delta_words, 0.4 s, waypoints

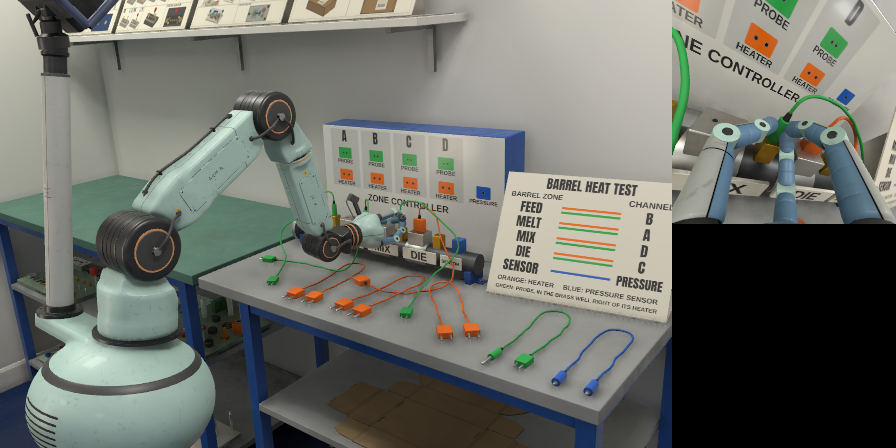R 131 522 1646, 79 2 61, 61 -2 -79, 5, tips 0 -16 146, 7 6 144, -3 6 144. Base. Camera 1443, -2 30 95, 100 7 0

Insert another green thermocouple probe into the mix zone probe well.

R right 0 tipaway 0 open 1t500498499i507502500m490502501 B500500500
